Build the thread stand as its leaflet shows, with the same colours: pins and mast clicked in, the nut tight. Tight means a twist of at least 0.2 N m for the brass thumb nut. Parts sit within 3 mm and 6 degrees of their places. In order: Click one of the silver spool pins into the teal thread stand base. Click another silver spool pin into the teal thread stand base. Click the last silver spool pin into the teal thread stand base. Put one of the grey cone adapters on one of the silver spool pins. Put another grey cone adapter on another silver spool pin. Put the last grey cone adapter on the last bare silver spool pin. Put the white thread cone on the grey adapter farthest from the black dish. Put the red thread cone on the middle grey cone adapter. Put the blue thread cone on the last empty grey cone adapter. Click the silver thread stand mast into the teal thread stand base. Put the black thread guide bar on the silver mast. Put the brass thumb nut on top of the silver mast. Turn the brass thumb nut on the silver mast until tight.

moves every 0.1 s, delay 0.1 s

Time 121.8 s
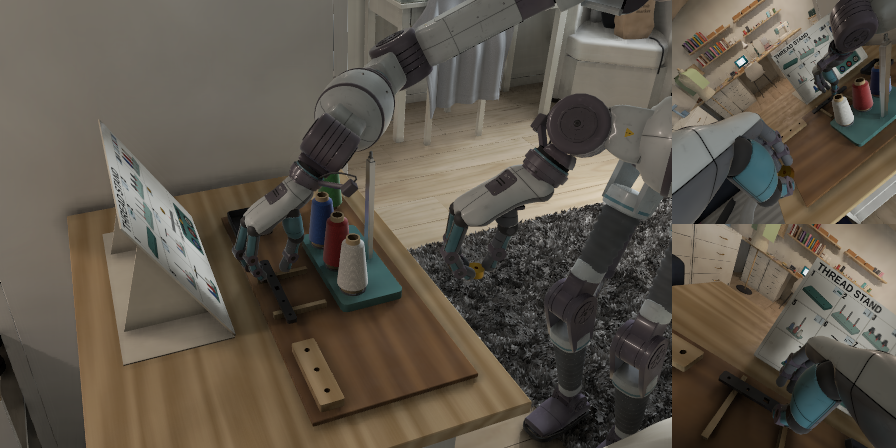C533 R472689501497600499406497466028t521534653i534582654m509583654e539631619 L554654455501600500597499522016t522461653i533424654m509424654e683594408

hold
hold
R500506500
R500512500
R500517501501500499500
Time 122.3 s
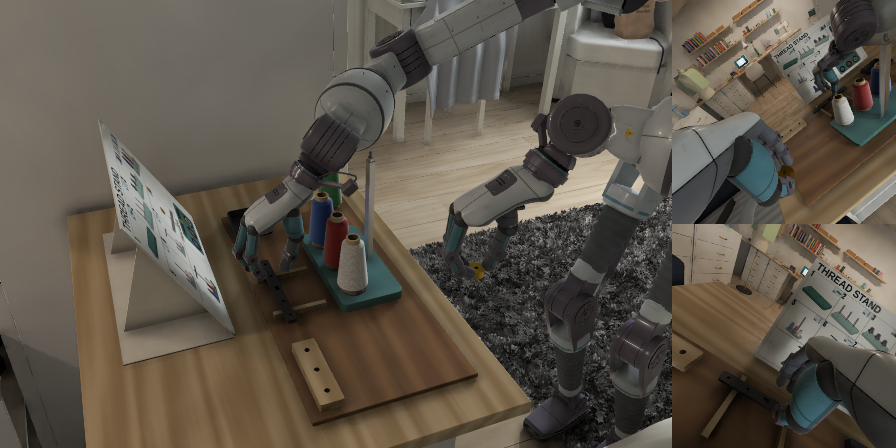C533 R472690502497600499406497466028t521534653i534582654m509583654e539632619 L554654455501600500597499522016t522461653i533424654m509424654e683593408

R500517501t500501500m500499500
R501516500
R502513500t501506499i499498500m500497500
R501506500t500501500i500498500m500498500
Rt500504500i500499500
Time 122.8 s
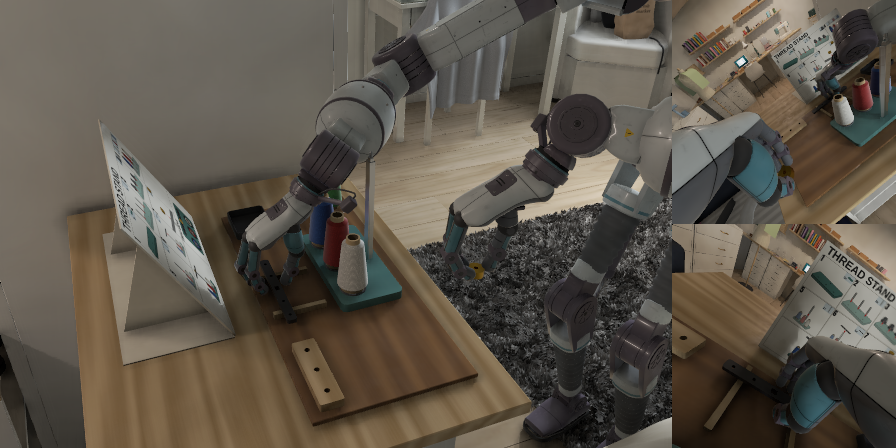C533 R472698502498600500406498465025t521536653i534582654m509581654e541635618 L554654455501600500597499522016t522461653i533424654m509424654e683594408

Rt500498500
Rt500501500i500499500m500499500
Rt500506498i499497499m499496499
Rt500502500i500498500m500498500
Rt500502501i500497501m500496501
Rt500495501m500501501
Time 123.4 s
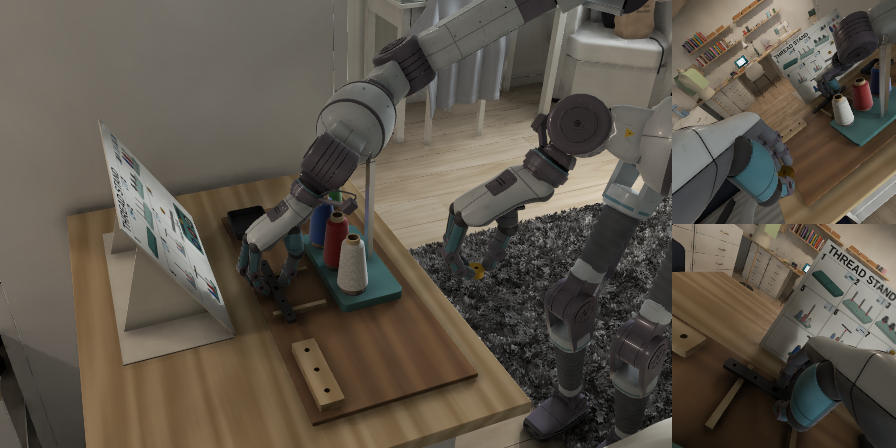C533 R472699502498600499406498465017t522541652i533578654m509578654e541635618 L554654455501600500597499522016t522461653i533424654m509424654e683594408

Ri500496500
Rt500497500i500494500
Ri500494500
Ri500494500
Rt500505499i499498499m500497499
